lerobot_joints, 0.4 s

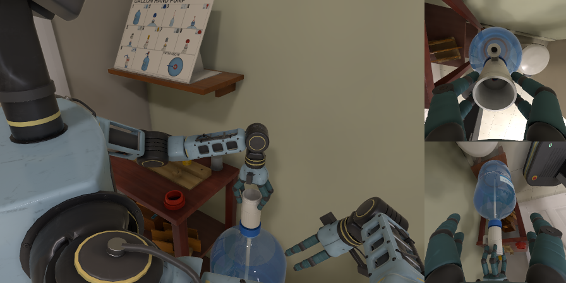R joints 71 40 -86 73 110 -62 -159, 545 -130 894, -2 54 -84, -100 -3 0, 112, tips 19 -66 131, 19 66 131, -19 66 131, -19 -66 131. L joints 50 13 -47 73 42 -103 160, 540 100 892, -1 0 -100, 51 -86 -1, 51, tips 19 33 131, 19 -34 131, -19 -34 131, -19 32 131. Torso joints 737. Base. Camera 79 -408 1453, 47 75 -46, 85 -53 -1
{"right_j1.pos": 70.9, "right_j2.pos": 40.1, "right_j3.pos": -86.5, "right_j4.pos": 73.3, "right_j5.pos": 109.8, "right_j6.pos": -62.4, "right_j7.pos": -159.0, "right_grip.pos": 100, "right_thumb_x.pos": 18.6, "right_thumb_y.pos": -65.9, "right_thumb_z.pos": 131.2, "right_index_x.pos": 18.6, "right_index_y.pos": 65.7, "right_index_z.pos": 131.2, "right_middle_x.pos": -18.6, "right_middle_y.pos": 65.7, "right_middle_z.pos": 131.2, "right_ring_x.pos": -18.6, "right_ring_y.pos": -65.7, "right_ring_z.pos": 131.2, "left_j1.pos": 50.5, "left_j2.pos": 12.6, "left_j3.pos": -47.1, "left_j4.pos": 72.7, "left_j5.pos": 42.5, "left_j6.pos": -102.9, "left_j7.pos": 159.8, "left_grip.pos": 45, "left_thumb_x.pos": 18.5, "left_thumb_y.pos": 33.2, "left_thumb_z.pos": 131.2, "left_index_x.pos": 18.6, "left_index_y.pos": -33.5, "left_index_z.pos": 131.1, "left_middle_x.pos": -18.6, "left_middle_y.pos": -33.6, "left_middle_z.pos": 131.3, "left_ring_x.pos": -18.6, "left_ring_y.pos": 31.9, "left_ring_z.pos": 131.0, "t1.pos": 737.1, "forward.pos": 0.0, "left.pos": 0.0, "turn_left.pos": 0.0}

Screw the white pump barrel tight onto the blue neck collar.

{"right_j1.pos": 70.9, "right_j2.pos": 40.2, "right_j3.pos": -86.5, "right_j4.pos": 73.4, "right_j5.pos": 109.7, "right_j6.pos": -62.4, "right_j7.pos": -158.9, "right_grip.pos": 100, "right_thumb_x.pos": 18.6, "right_thumb_y.pos": -65.8, "right_thumb_z.pos": 131.2, "right_index_x.pos": 18.6, "right_index_y.pos": 65.7, "right_index_z.pos": 131.2, "right_middle_x.pos": -18.6, "right_middle_y.pos": 65.7, "right_middle_z.pos": 131.2, "right_ring_x.pos": -18.6, "right_ring_y.pos": -65.7, "right_ring_z.pos": 131.2, "left_j1.pos": 50.3, "left_j2.pos": 12.6, "left_j3.pos": -47.2, "left_j4.pos": 73.1, "left_j5.pos": 42.4, "left_j6.pos": -102.9, "left_j7.pos": 159.9, "left_grip.pos": 27, "left_thumb_x.pos": 19.0, "left_thumb_y.pos": 10.6, "left_thumb_z.pos": 125.1, "left_index_x.pos": 18.6, "left_index_y.pos": 1.8, "left_index_z.pos": 119.1, "left_middle_x.pos": -18.6, "left_middle_y.pos": 1.0, "left_middle_z.pos": 119.5, "left_ring_x.pos": -18.6, "left_ring_y.pos": -1.2, "left_ring_z.pos": 119.3, "t1.pos": 737.1, "forward.pos": 0.0, "left.pos": 0.0, "turn_left.pos": 0.0}
